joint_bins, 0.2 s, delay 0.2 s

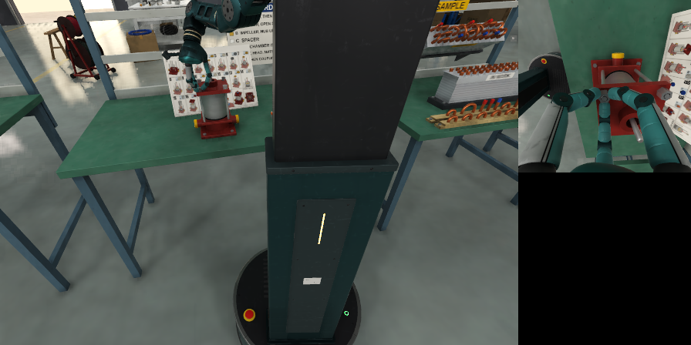R joints -39 47 45 35 -109 65, 440 362 989, 4 1 -100, 94 -35 3, 15, tips 0 -16 153, 13 8 153, -14 8 153. Torso joints 823. Base. Camera -538 124 1328, 79 2 -62, 0 -100 -3

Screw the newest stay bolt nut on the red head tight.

129 122 140 134 135 151 0 128 131 126 124 125 124 132 125 125 128 128 128 128
